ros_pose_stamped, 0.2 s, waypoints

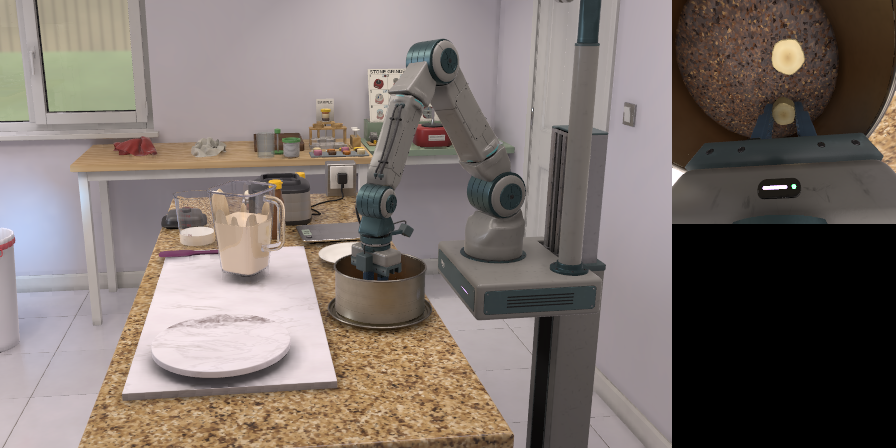R 405 229 49, 0 0 -100, -56 83 0, 29. Base. Camera 695 1783 669, -12 -95 -27, -99 13 -1
pose: {position: {x: 0.4051, y: 0.2287, z: 0.0493}, orientation: {x: 0.293, y: -0.956, z: 0.001, w: 0.001}}
gripper: {position: 0.0291}
base: {forward: 0.0000, left: 0.0000, turn_left: 0.000}

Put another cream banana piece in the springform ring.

pose: {position: {x: 0.4049, y: 0.2287, z: 0.0511}, orientation: {x: 0.293, y: -0.956, z: 0.001, w: 0.001}}
gripper: {position: 0.0450}
